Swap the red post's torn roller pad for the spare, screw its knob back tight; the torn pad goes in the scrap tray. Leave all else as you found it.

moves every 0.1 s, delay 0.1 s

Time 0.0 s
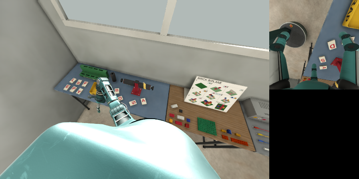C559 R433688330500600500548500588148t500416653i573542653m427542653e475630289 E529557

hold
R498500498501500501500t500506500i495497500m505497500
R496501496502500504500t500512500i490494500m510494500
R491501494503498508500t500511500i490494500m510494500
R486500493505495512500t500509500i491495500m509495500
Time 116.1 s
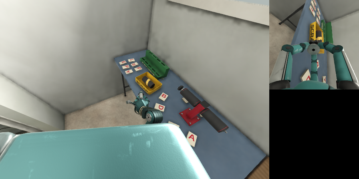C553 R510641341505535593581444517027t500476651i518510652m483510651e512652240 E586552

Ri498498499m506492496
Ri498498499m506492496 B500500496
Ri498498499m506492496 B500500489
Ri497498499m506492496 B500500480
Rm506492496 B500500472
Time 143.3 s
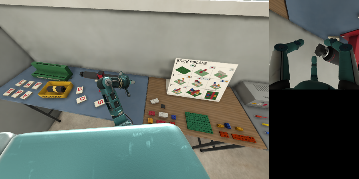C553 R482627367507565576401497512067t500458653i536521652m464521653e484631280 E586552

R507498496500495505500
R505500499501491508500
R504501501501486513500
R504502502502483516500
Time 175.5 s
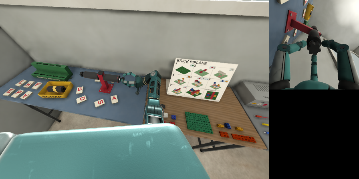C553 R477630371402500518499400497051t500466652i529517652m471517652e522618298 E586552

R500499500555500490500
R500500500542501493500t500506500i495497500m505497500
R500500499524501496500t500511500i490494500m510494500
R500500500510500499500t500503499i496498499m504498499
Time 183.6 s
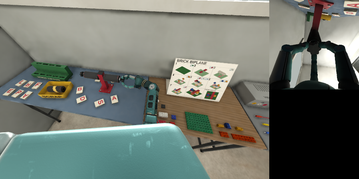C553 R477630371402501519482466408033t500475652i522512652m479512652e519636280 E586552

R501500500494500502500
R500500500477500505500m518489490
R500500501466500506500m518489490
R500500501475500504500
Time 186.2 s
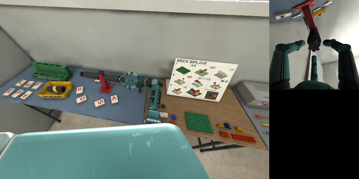C553 R481630370402500519488424436060t500462652i533519652m467519652e522631286 E586552

R524489481
R521486476499499500500
R516485476
R511488482499500501500
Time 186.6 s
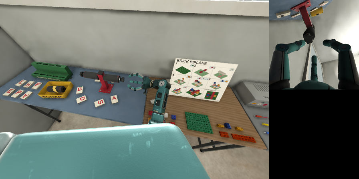C553 R491625362402501518488424436060t500462652i533519652m467519652e526633282 E586552

R507493488
R504497494
hold
hold
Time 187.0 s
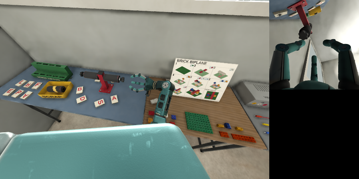C553 R494622358402500519488423437060t500462652i533519652m467519652e528635279 E586552

hold
hold
hold
hold
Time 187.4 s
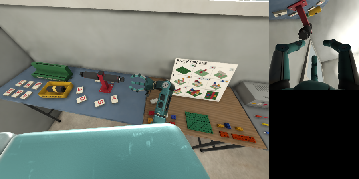C553 R494622358402500519488423437060t500462652i533519652m467519652e528635279 E586552

hold
hold
hold
hold
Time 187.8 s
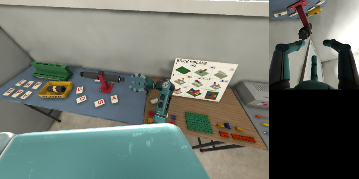C553 R494622358402500518488423437060t500462652i533519652m467519652e528635279 E586552

done
